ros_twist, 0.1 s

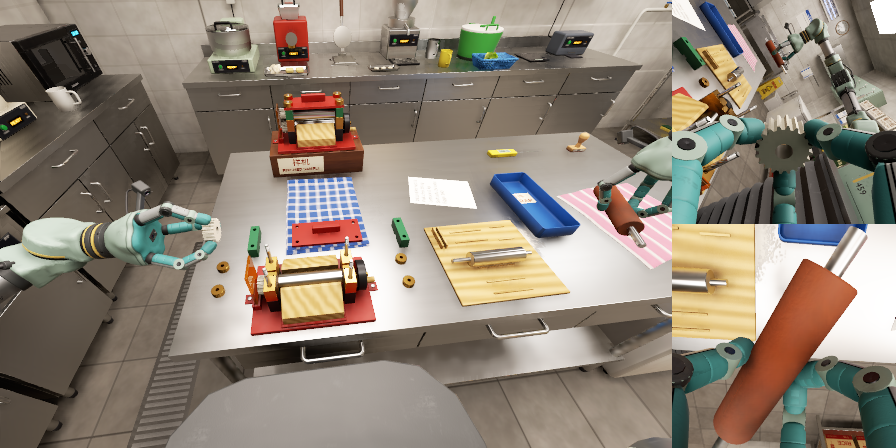R 450 -656 200, -1 0 -100, -44 -90 0, 25, tips 0 -33 147, 6 13 140, -5 13 140. L 448 168 239, 0 -100 1, 0 1 100, 33, tips 0 25 145, 22 -12 146, -21 -12 146. Base. Head -7 45. Camera 108 -12 571, 70 -8 -71, -12 -99 0

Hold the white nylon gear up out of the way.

right_twist: {linear: {x: 0.004, y: 0.018, z: 0.010}, angular: {x: -0.03, y: 0.01, z: 0.00}}
right_gripper: {position: 0.010}
right_thumb: {thumb_x: 0.000, thumb_y: 0.000, thumb_z: 0.000}
right_index: {index_x: 0.000, index_y: 0.000, index_z: 0.000}
right_middle: {middle_x: 0.000, middle_y: 0.000, middle_z: 0.000}
left_twist: {linear: {x: 0.004, y: 0.019, z: -0.005}, angular: {x: 0.00, y: 0.00, z: 0.00}}
left_gripper: {position: 0.018}
left_thumb: {thumb_x: 0.000, thumb_y: 0.000, thumb_z: 0.000}
left_index: {index_x: 0.000, index_y: 0.000, index_z: 0.000}
left_middle: {middle_x: 0.000, middle_y: 0.000, middle_z: 0.000}
cmd_vel: {linear: {x: -0.028, y: -0.099}, angular: {z: 0.15}}
head: {pan: 0.00, tilt: 0.00}
